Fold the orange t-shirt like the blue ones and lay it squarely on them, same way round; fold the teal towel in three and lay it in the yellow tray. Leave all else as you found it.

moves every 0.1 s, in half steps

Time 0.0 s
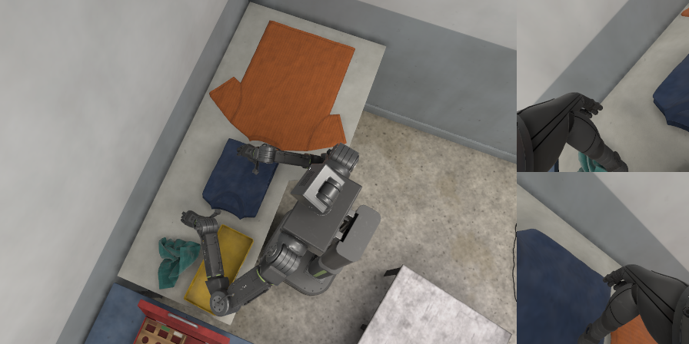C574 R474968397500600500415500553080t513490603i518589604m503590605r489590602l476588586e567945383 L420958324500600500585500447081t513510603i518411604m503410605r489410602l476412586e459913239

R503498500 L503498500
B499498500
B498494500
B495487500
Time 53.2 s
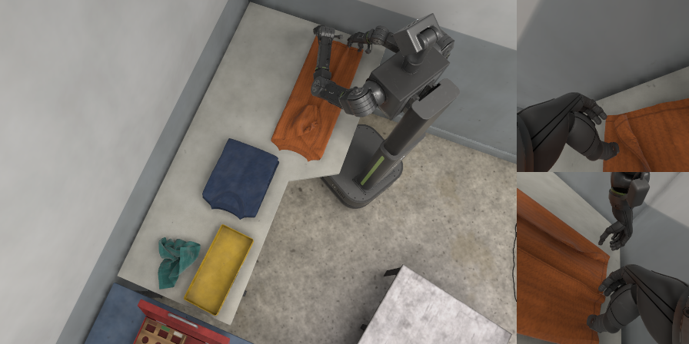C574 R611989556500600500419500558040t512513604i518566606m503566606r490566602l477567592e698959514 L570989571501600500511500401040t513487604i517434605m503435605r490434602l477432591e563944474

hold
hold
hold
R503502500 L500502503
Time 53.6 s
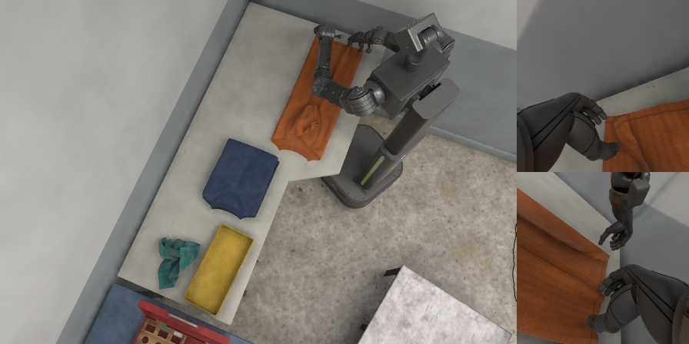C574 R611989556500600500419500558040t512513604i518566606m503566606r490566602l477567592e699959514 L570989572501600500511500401040t513487604i517434605m503435605r490434602l477432591e563944474

R507506505 L502506509
R513514510 L503512516
R517518514 L504518520e508484525
R517524514 L505522522e507480528
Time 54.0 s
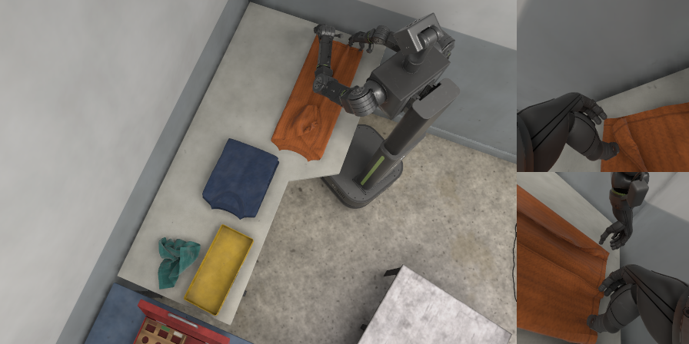C574 R613991558500600500419500558040t512513604i518566606m503566606r490566602l477567592e700958515 L570991574501600500511499401040t513487604i517434605m503435605r490434602l477432591e565942476

R516528513 L504524520501500502500e507478528
R512530508 L502528514e509482524
R509530505 L502528509e508486519
R507530502 L501530502e507490515
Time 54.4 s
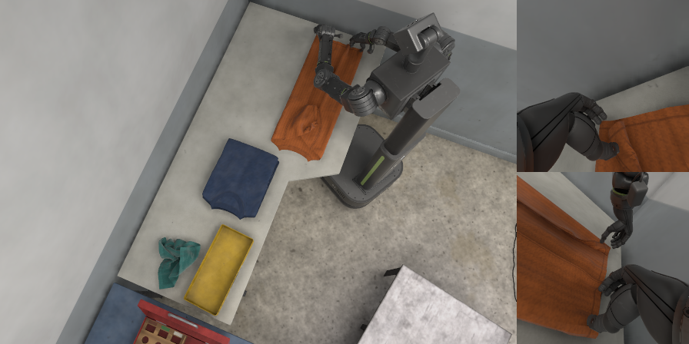C574 R615996560500600500419500558040t512513604i518566606m503566606r490566602l477567592e702958514 L571996577500600500511500401040t513487604i517434605m503435605r490434602l477432591e566940480

R506530501 L500528500e506490513
R502526499 L500526500e505490512
R500522497 L500520500e503492510
L500514497e502494506
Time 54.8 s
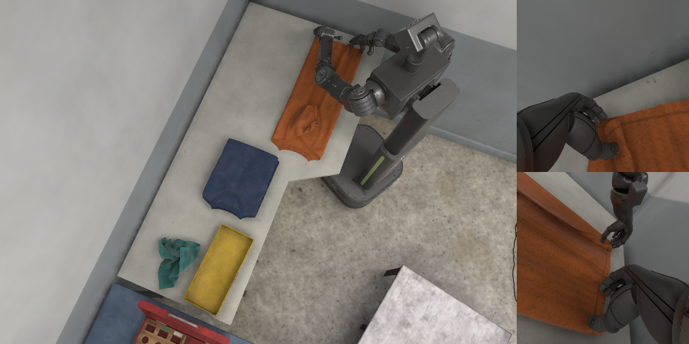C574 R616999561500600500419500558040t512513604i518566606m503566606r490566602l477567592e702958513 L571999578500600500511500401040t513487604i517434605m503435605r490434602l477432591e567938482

R500506497
hold
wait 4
L500496497
hold
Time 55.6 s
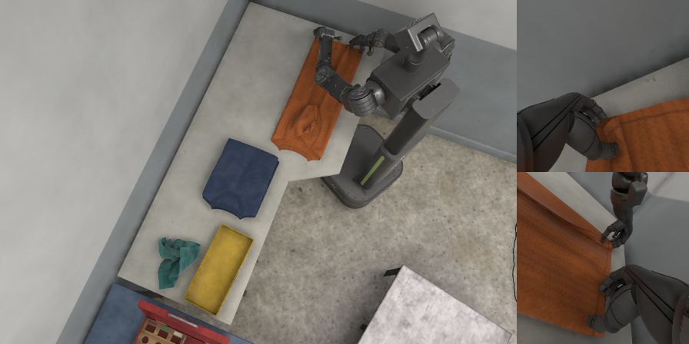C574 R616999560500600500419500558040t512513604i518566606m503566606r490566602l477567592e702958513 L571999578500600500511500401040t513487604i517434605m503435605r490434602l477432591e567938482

hold
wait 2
R500502497 L500502497
R500504497 L500504497
R500506497 L500506497
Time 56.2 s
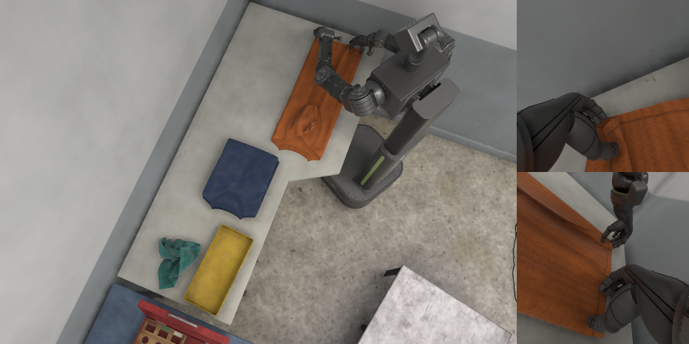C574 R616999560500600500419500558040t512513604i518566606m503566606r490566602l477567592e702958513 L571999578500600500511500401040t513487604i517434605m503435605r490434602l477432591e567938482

R500506497 L499506496
R499508498 L499506496
R499508498
R499508498
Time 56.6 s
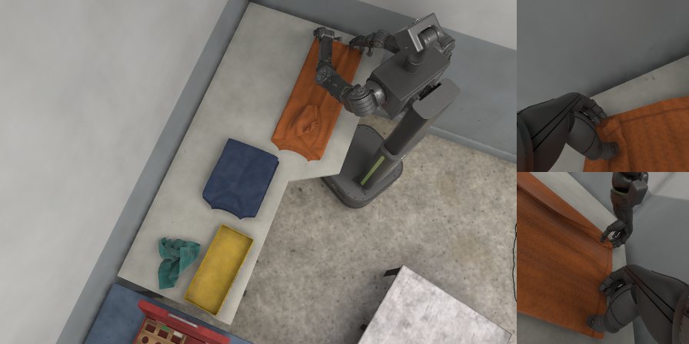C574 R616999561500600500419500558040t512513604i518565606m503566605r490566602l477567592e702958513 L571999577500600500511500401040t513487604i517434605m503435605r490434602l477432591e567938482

R500506497 L500502497
L500504497m501500500
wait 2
Lt499501500
Rt501501501
hold
Ri500501499 Li501500501m500499501
Rt501501500 Lr500499501
Rt500506500i500495500m500495500r500495500l500497499 Lt500496500i500505500m500505500r500505500l500506500
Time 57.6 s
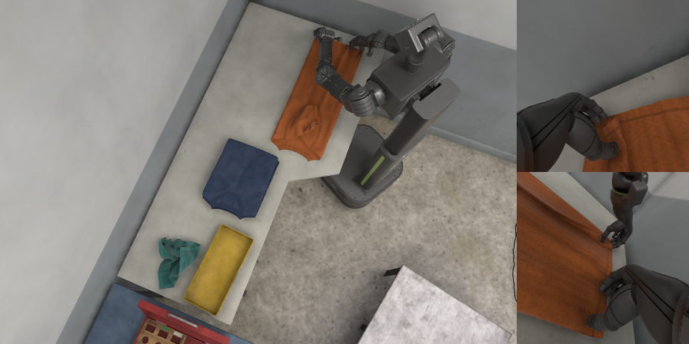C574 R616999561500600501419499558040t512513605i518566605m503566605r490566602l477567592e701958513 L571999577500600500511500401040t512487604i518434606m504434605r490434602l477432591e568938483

Ri500496500 L499504498i500506500
Ri500496500l500497500 Lt500496500i500507499m500506499r500505500l500506500
Rt500506499i500496500m500495500r500495500l500494500 Lt500496500i500506500m500505500r500505500l500505500
Rt501506499r500495500 Lt500496500i500506500m500505500r500505500l500505500
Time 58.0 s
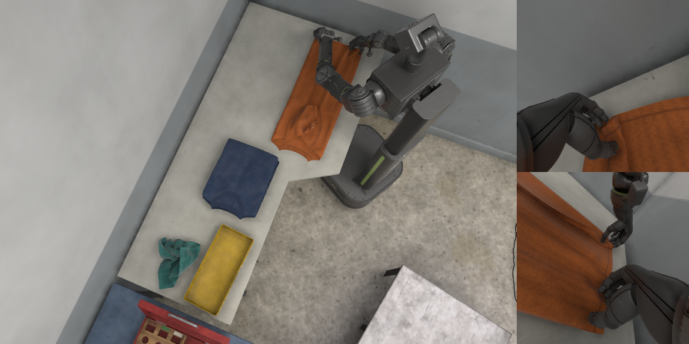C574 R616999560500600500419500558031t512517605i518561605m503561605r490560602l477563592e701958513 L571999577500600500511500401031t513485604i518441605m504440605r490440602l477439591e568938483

Rt501506499i500496500m500496500l500495500 L500504497t500495500m500504500r500505500l500505500
Ri500496500m500496500r500495500l500495500 L500506497t500495500i500506500m500505500r500505500l500505500
Rt500504500i500496500m500496500r500495500l500495500 Lt500494500i500506500m500504500r500505500l500505500
Ri500496500m500496500l500495500 L499504498t500494500i500506500m500504500r500505500l500505500
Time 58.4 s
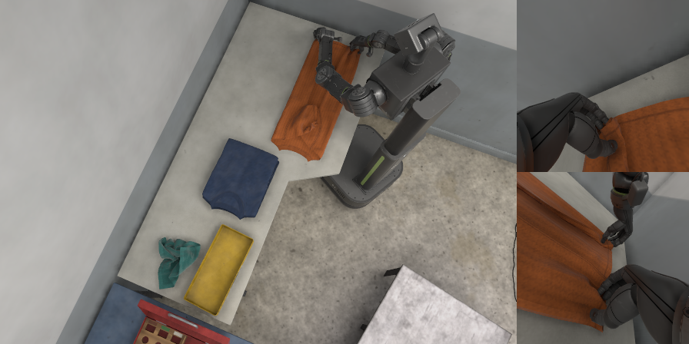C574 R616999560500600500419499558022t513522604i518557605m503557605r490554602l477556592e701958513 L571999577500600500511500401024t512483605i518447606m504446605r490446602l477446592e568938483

R502506499t500504500i500495500m500496500r500495500l500495500 Lt500493500i500506500m500505500r500505500l500504500
Rt500504500i500495500m500496500r500495500l500495500 Lt500493499i500507499r500505500l500504500
Rt500505500i500495500m500496501r500495500l500495500 Lt500492499i500507499m500505500r500505500l500505500
Rt500505500i500494500m500496501r500495500l500495500 Lt500496499i500507499m500505500r500505500
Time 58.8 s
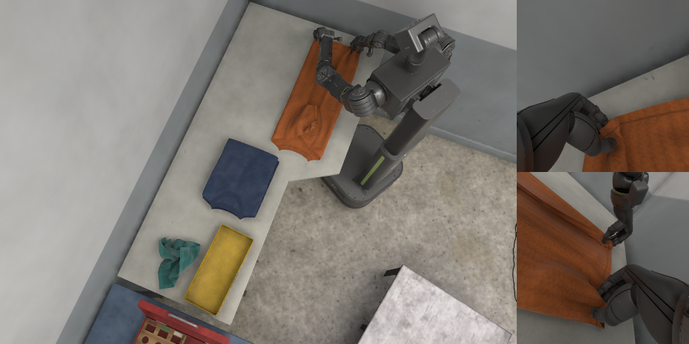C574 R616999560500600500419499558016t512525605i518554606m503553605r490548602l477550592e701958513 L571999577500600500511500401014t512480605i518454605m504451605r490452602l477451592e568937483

Rt500506500i500494500m500495500r500495500l500495500 Lm500505500r500505500l500505500
R502506499t500506500i500493500m500494500r500495500l500495500 Li500505499m500505500r500506500l500505500
Rt500507499i500492499r500495500l500495500 Li500505499m500505500r500506500l500505500
Rt500508499i500491499m500494500r500495500l501495500 L500506497m500505500r500505500l500505500
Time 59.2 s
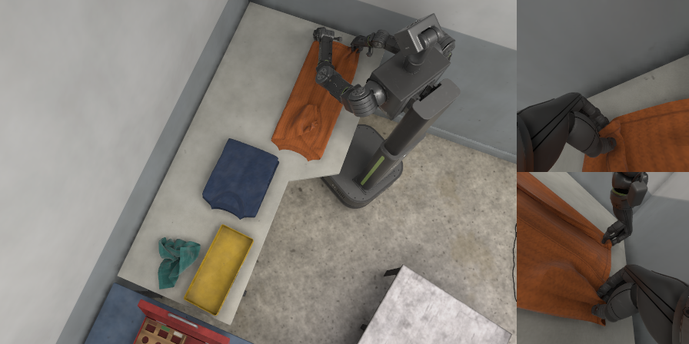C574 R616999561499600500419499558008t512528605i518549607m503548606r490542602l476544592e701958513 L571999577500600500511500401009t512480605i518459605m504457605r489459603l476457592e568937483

R503506497i500495499m500494500r500496500 Lm500505500
Rt501503499m500494499 L500504497t501489498i499505498m500501499
Rt501506498i499495498m500498499l500499500 Lt503473491i498512494m500504496
R502506499t502522492i499487495m501494497 Lt505460481i496518489m500508494
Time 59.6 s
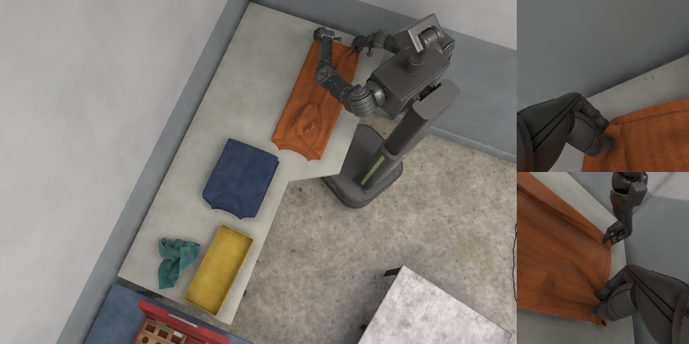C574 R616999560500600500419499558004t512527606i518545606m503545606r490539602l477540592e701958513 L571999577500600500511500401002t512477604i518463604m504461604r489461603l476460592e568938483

Rt505537482i498480490m501491495 L499504498t506459478i496520487m501509495
Rt507546472i497475486m501488493 L499506498r500501499
Lt506460478m500510495
L499504498t506459477m501511494
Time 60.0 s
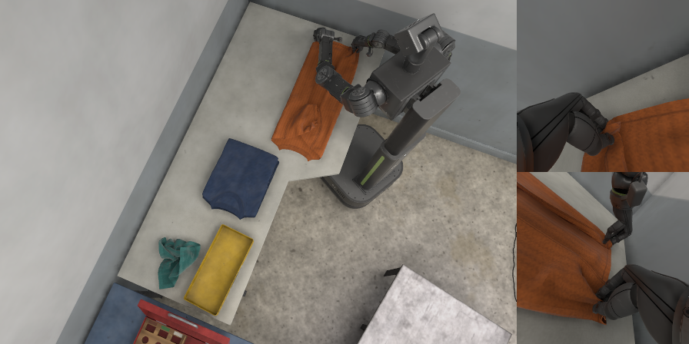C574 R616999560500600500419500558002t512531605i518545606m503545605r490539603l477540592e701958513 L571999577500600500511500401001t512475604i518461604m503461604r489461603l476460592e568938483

R502506499 Lm502511494
hold
Lm501512494
hold
L499506498
Lt506458477
hold
Lm501512493
L499504498t506458476
R500508500
hold
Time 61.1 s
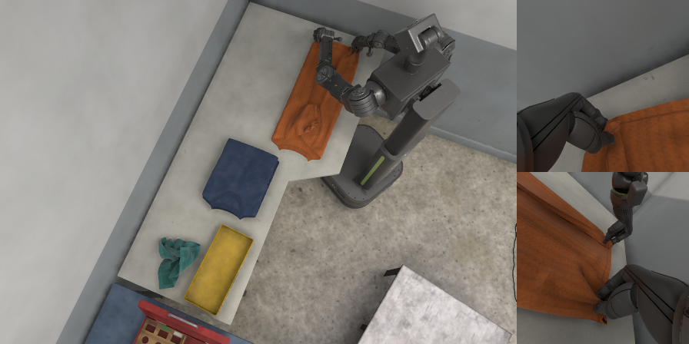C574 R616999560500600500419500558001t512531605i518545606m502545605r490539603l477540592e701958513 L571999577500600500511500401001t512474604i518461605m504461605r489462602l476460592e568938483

R502506499
hold
L500506500
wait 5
R499496496 L498496494503500500500
R497486490501502502500 L494486489504502502500e473506481
R493472482 L492472484506502501500e455504467
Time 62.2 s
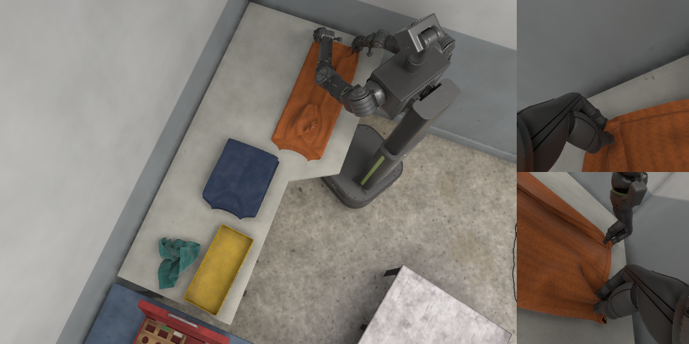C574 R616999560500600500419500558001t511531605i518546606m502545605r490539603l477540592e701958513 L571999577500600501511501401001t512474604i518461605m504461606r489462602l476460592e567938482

R491458474504504505500 L490458475508504501500m501513492e444506461
R489448468504504505500 L489446468510506499500
R486444465505504506500 L488444463511506501500
R485444463504504505500 L488444463511506501500
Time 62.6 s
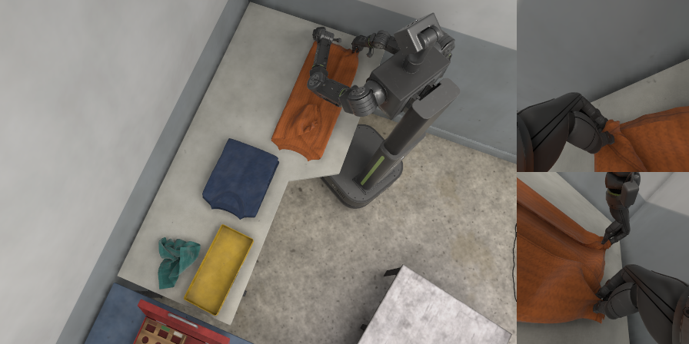C574 R614996557498600502420497560001t511531605i518545606m502546605r489540603l477540592e702959510 L569996574499600505509505400001t512474604i518461605m504461606r489462602l476460592e557940475

R484448462504504505500 L486448465511506501500
R482450460505504506500t508542473 L485452463513506500500
R483452457505504506500 L482454463513508500500e465508449
R481454456506504508500 L484454462513508500500
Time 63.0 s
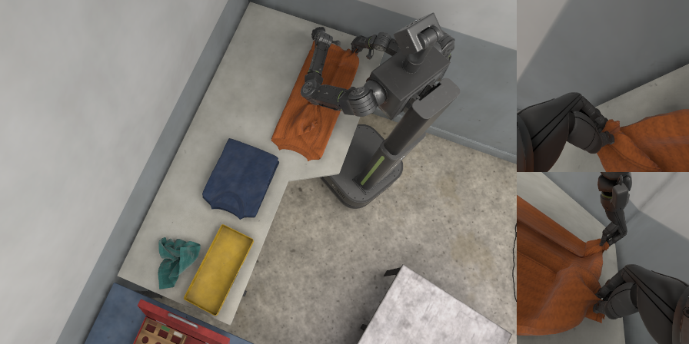C574 R611987550494600505422492562001t511532605i518545606m502546606r489540603l477540592e700960506 L567987568499599513505513401001t512474604i518460605m504461606r489462602l476460592e550941466

R480454454506506508500 L484456462513508500500
R479456453506506508500 L484456462513510500500t506459476
R479458453506506508500 L481458461514510498500
R477460451506506508500 L482460460514510498500
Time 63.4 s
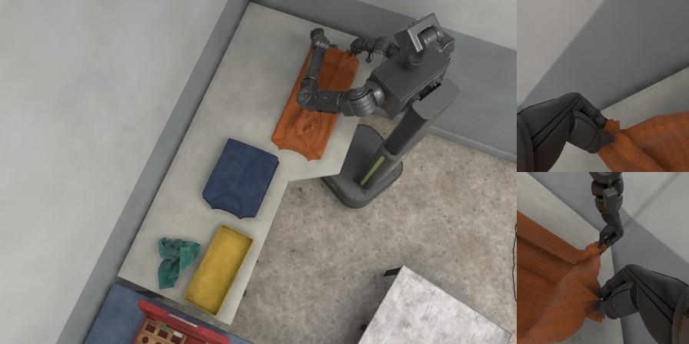C574 R607979543490599509424487564001t511532605i518545606m502546606r489540603l477540592e697962500 L564979562500598520500520402001t512474604i518460605m504461606r489462602l476460592e545941458

R476460450506506508500 L481462459513508500500
R475462448506506508500 L481462459513508500500
R474464446506504508500 L481464459513508500500
R474466446505504506500 L481468459513508500500
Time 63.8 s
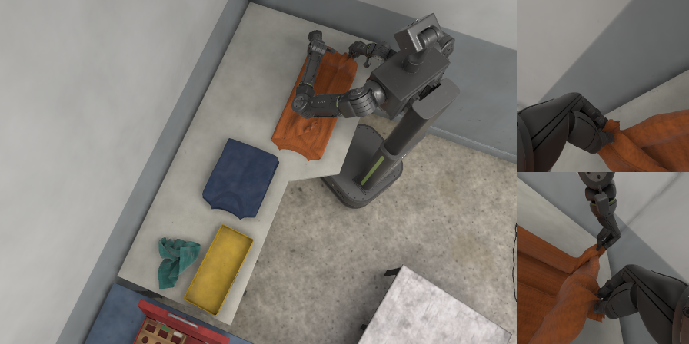C574 R603973535486598513427481566001t511532605i518545606m502546606r489540603l477540592e693963493 L560973556501596528495528404001t513474604i518460605m504461606r489462602l476460592e539940449

R475470448505504506500 L482472460512508498500
R479474455505504506500 L485476466510508499500
R485482466504504505500 L488482473507506499500
R491488479 L492488484506504501500
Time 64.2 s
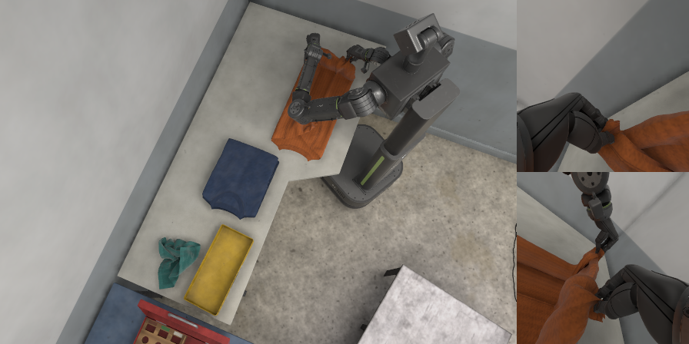C574 R599969527483597516429477567001t510532605i518545606m502546606r489540603l477540592e689963486 L558969550503594533491533406001t513473604i518460605m503461606r489462602l476460592e536938442

L498494491
hold
R502500499
hold
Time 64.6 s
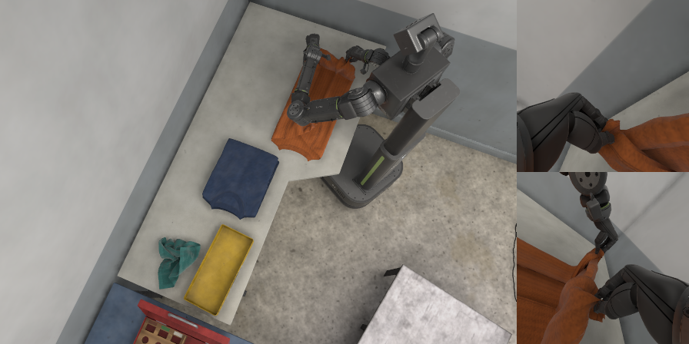C574 R598968526483597516430477567001t510532605i518545606m502546606r489540603l477540592e688963485 L557968549503594534491535407001t513473604i518460605m503461606r489462602l476460592e535938440

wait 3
R503500497 L503500500
R504502499
L503500500
hold
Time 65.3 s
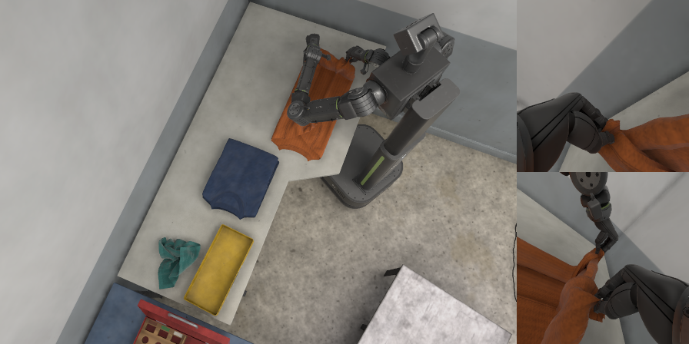C574 R599968526483597516430477567001t510532605i518545606m502546606r489540603l477540592e689963485 L557969549503594534491535407001t513473604i518460605m503461606r489462602l476460592e535938440

hold
hold
B498503504
B491510514
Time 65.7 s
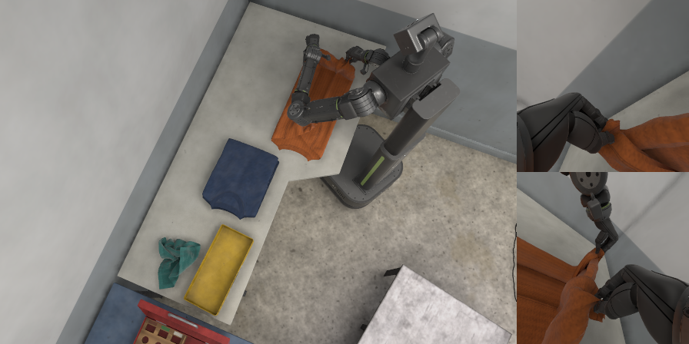C574 R598969525483597516429477567001t510532605i518545606m502546606r489540603l477540592e689963485 L556969549503594534491534406001t513473604i518460605m503461606r489462602l476460592e535938440

B480520530
R498496488 B470529545
B462537557
B457541564
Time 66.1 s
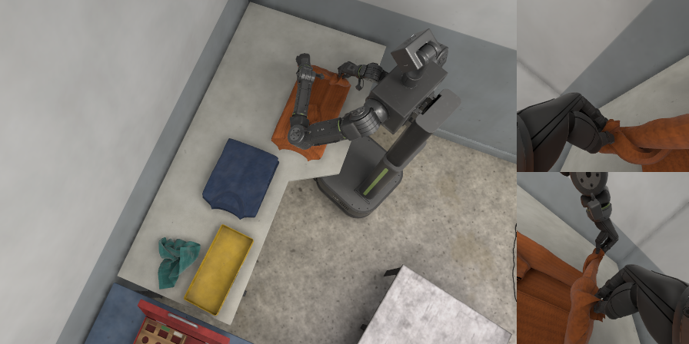C574 R586968499481597514421477556001t511532605i518545606m502546606r489540603l477540592e683963474 L542969517498594534504534406001t512473604i518460605m503460606r489462602l476460592e535938411

B454543568
B455542567
B459539561
B466533551
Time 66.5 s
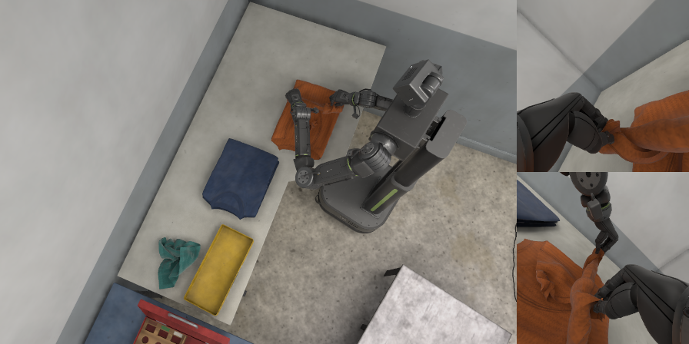C574 R576968462479597510412476541001t511532605i518545606m502546606r489540603l477540592e675963455 L530968471492594534521535409001t512473604i518460605m503460606r489462602l476460592e543938366

B475525538
B485515523
hold
hold
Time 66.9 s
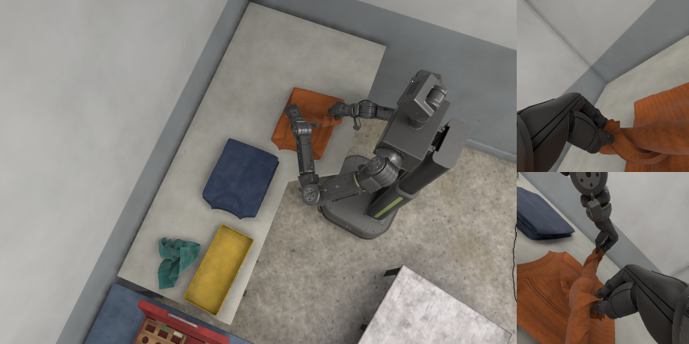C574 R575968451478597509410476536001t511532605i518545606m502546606r489540603l477540592e674963448 L528968457490594533527535410001t512473604i518460605m503460606r489462602l476460592e548938348

hold
hold
hold
hold
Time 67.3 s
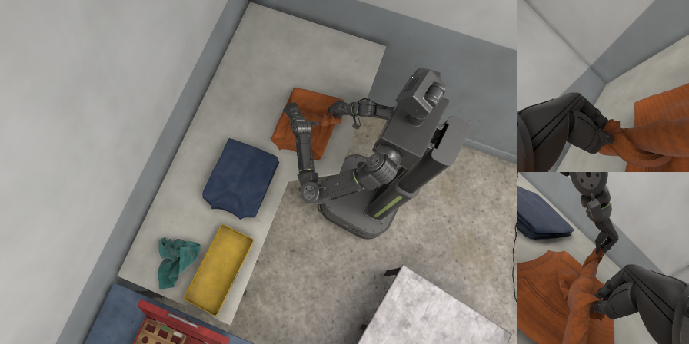C574 R575968452478597509410477536001t511532605i518545606m502546606r489540603l477540592e674963448 L528969458490594533526535410001t512473604i518460605m503460606r489462602l476460592e548938348

hold
hold
hold
hold
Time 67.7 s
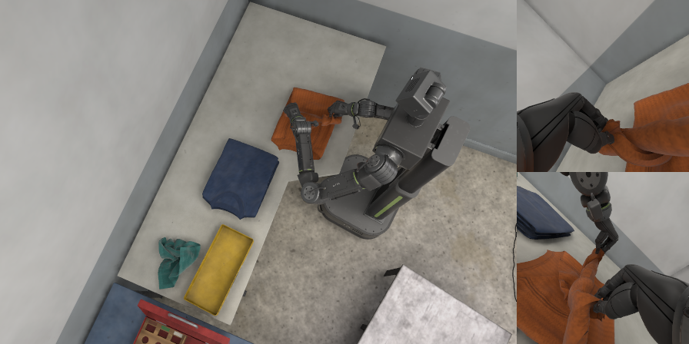C574 R575969452478597509410477536001t511532605i518545606m502546606r489540603l477540592e674963448 L528969458490594533526534410001t512473604i518460605m503460606r489462602l476460592e548938348

hold
R499500490503500500500 L499500493501502502500
R495502481504500502500 L495502488503504500500
R488508471508500501500 L492508481506508501500
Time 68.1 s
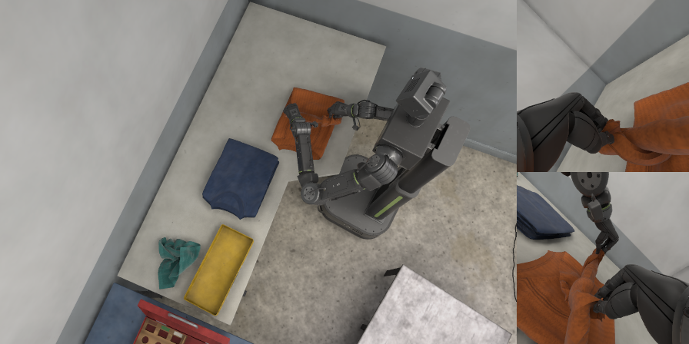C574 R574969450478597510410476536001t511532605i518545606m502546606r489540603l477540592e673963447 L527969457490594534525535410001t512473604i518460605m503460606r489462602l476460592e548937348

R484512462510498502500 L487512475507510502500
R480516454513498503500 L486516470508512501500
R479518450514498504500 L483518467510512502500
R479522450515500503500 L482520468511512501500
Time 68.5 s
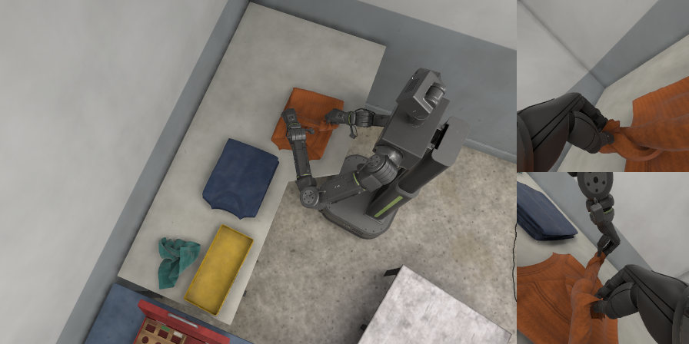C574 R571971444477596516410473534001t511532605i518545606m502546606r489540603l477540592e672963442 L525971453492592538520539410001t512473604i518460605m503460606r489462602l476460592e547934343

R480524451515500503500 L483524470511514501500i496523486
R482526453515498503500 L486526470511514501500
R484526456514498504500 L486526470510514502500
R485526460513498503500e483502496 L485526473510510502500e475454492
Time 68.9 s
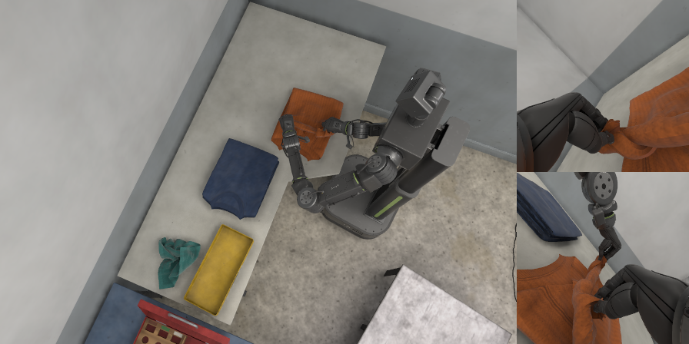C574 R567976436475594525410468530001t511532605i518545606m502546606r489540603l477540592e670963438 L522976448495589545511546412001t512473604i518460605m503460606r489462602l476460592e543927339

R487524466511500501500e480504501 L482524476508508501500e501494492
R486526467512500498500e474504506 L484526477508506501500e535548489
R486530467513500497500e466506510 L486530477511508501500e559582490
R485536466513498497500e459506516 L488536476514510501500e570588496
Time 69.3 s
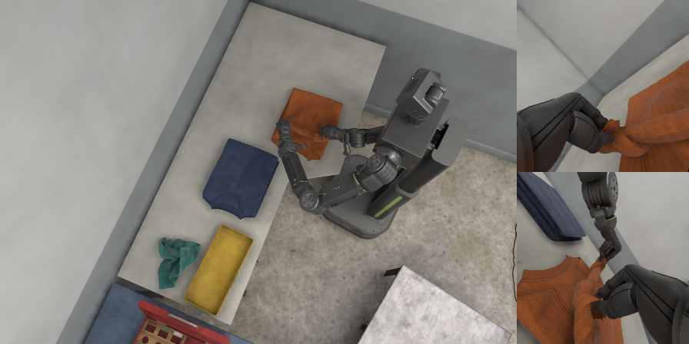C574 R565981430476592532410467528001t511532605i518545606m502546606r489540603l477540592e666963438 L519981444496587550507550414001t512473604i518460605m503460606r489462602l476460592e546931337

R485540466515498496500e455508521 L487540475517510502500e566580505
R484542469513498494500e451506523 L487544475517508502500
R487544472512500495500e448504522 L488544476517508502500
R490540475512500495500e451502520 L491542479514506501500
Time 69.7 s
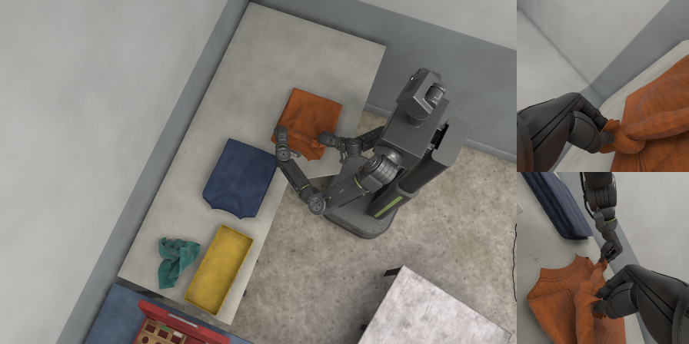C574 R562988425479590539409467525001t511532605i518545606m502546606r489540603l477540592e658964441 L517988440499582558503558419001t512473604i518460605m503460606r489462602l476460592e556942339

R492534481509500495500e460500515 L494534484511506501500
R494524487e469500510 L497526490507504502500
hold
hold
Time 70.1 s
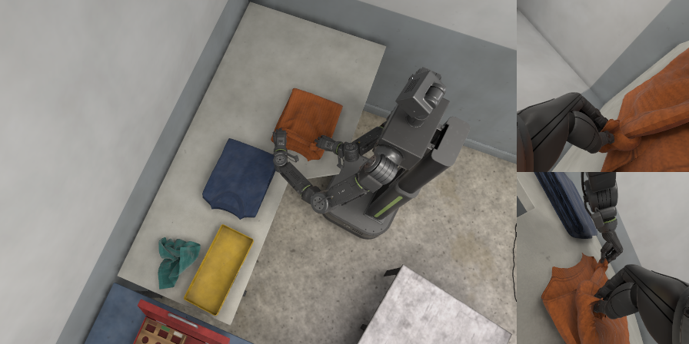C574 R561992423480589542408468524001t511532605i518545606m502546606r489540603l477540592e653964443 L516992439500579561501561421000t512473604i518460605m503460606r489462602l476460592e559947341

hold
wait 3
R503500500501500502500
R503498500
hold
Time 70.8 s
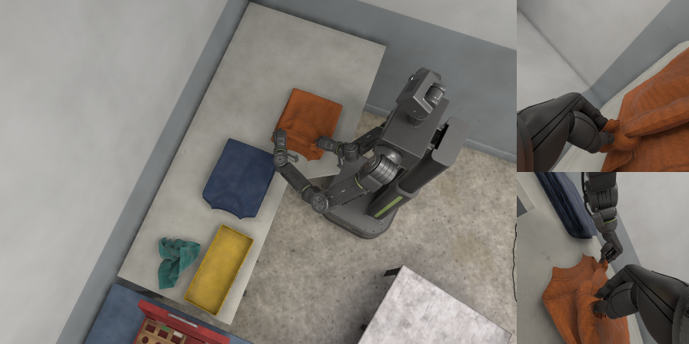C574 R561992423480588542408468524001t511532605i518545606m502546606r489540603l477540592e653964443 L516992439500579561501561421000t512473604i518460605m503460606r489462602l476460592e559947342

hold
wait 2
R502500499t507537477i497477488m502489494r500501500l499502500e492500506 L502498499t505463480i497520489m501510493r500498501l500498501
Rt504517491i499493496m501501498r499507500l498508501e488500510 L500498497t502481492i499503497m500495498r499487502l498489502
R500500497t502491499i499513499m501514499r499521501l498522501 L498500494t501505500i500483501m500479501r499476501l498480501
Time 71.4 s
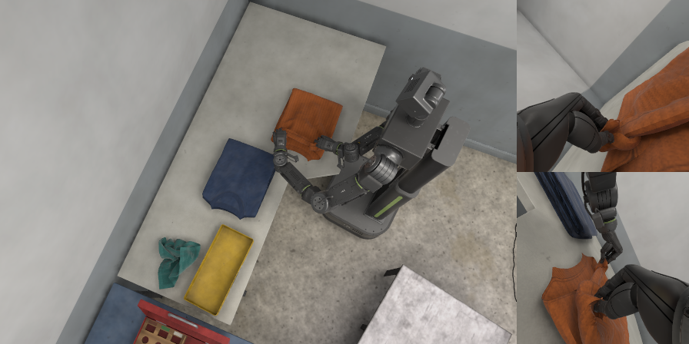C574 R561992423480588543408467524001t511533604i518546606m503548606r489541603l476542592e652964444 L516992438500579561501561421001t512472604i518458605m503458606r489459603l476457593e559947342

R500500497t501480500i499518499m500513499r499527501l500523500e482500513 L499500493t500515500i500477500m500474501r500479500l501475499
R501500494t502476501i499520499m500517500r500519499e482498510 L499500493501500502500t500520501i500478499m500479499l502483498
R501500494t500484500i500512499m500510500r501509498l501509499e484498508 L499500493t500514501i500486499m500491498r501492499
R501500494t500494500i500504500m500505500l502505499e488498502 L499500493t500505500i500495500l501497499
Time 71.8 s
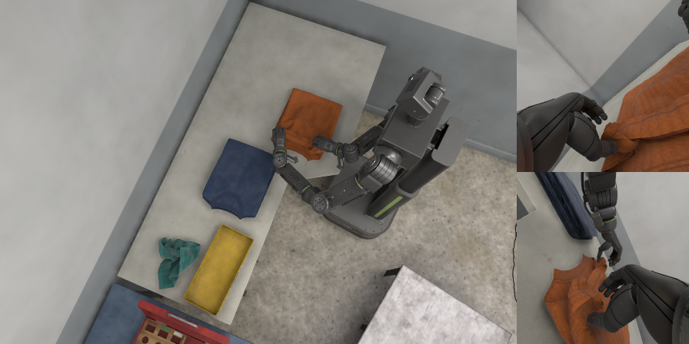C574 R560992422480588543408468524040t513513604i518566605m503565605r489565602l476565592e650964446 L515992437499579562500562421040t513487604i518435605m503433605r489437603l476434592e560947341

R499500496t499500500 L499500493m500501500
R499500496t500501500m500499500 L499500493t500499500
R501500494t500501500 L499500493i500501500l500499500
R501502494502500499500 L499500493
